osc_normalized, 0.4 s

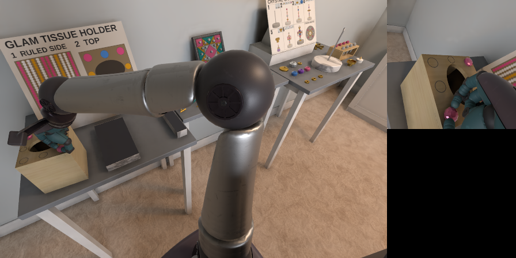R 507 243 143, 0 0 -100, 79 61 0, 8, tips 18 30 106, 18 63 108, 6 44 65, -10 43 57, -22 41 52. Base. Camera 10 110 577, 59 -38 -71, -54 -84 0

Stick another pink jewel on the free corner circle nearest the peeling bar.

[-0.001, 0.002, 0.014, 0.000, 0.000, 0.000, 0.72, 0.001, -0.049, 0.015, -0.006, 0.056, 0.012, 0.000, 0.000, 0.000, 0.000, 0.000, 0.000, 0.000, 0.000, 0.000, 0.000, 0.000, 0.000]
